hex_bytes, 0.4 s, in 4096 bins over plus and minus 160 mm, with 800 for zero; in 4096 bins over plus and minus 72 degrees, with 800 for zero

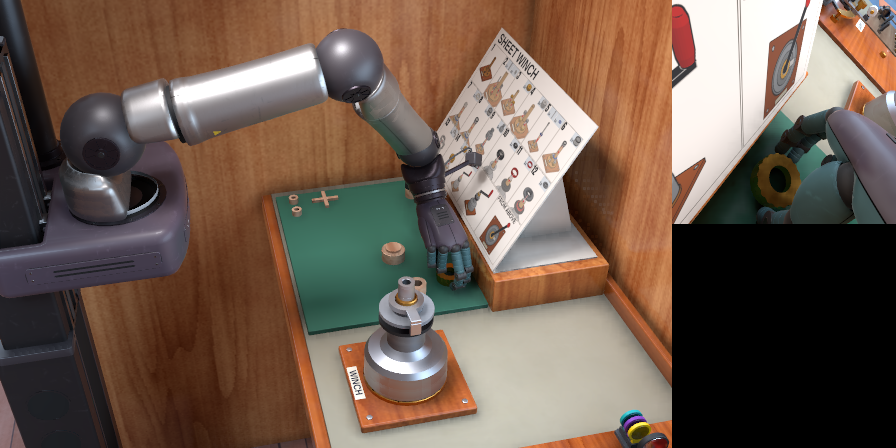R 175 928 1165, 0 100 0, 36 0 -93, 51, tips 15 14 124, 24 80 125, 6 80 125, -10 40 66, -21 39 60. Base. Camera 954, -2 57 82, 100 3 0

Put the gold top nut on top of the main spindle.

8008008008008008008D78028028018007EA8017FF79A801800800800800800800800800800
